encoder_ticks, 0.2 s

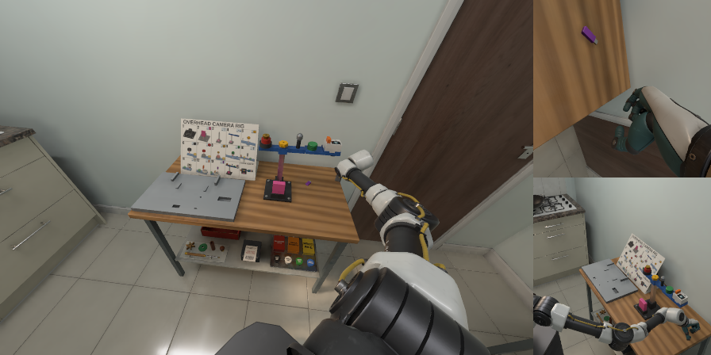R joints 6 70 56 45 -46 -11, 317 -844 89, -29 -46 -84, 93 -36 -13, 19, tips 16 24 107, 17 71 107, 6 44 75, -10 40 66, -21 39 60. Torso joints 295. Base. Head -41 36. Camera 93 -65 645, 56 -53 -63, -66 -75 4
2120,2840,2683,2559,1530,1919,19,16,24,107,17,71,107,6,44,75,-10,40,66,-21,39,60,295,0,0,2048,1581,2458

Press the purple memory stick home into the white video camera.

2091,2809,2709,2576,1622,1862,19,16,24,107,17,71,108,6,44,75,-10,40,67,-21,39,60,295,0,0,2048,1582,2458
